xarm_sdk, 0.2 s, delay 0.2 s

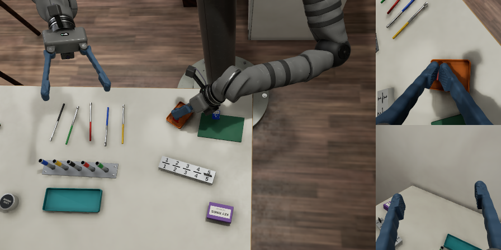R 619 -143 355, 81 58 -7, 56 -74 37, 124. L 494 15 34, 21 -67 -71, -79 30 -53, 0. Camera 873 296 1031, -32 -22 -92, -31 94 -12
right.set_servo_cartesian([619.2, -142.5, 355.5, 100.8, -68.1, 115.6])
right.set_gripper_position(850)
left.set_servo_cartesian([493.9, 15.5, 34.0, -143.3, -28.1, -130.1])
left.set_gripper_position(3)

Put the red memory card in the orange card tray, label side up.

left.set_servo_cartesian([494.0, 15.4, 34.2, -143.3, -28.1, -130.1])
left.set_gripper_position(119)
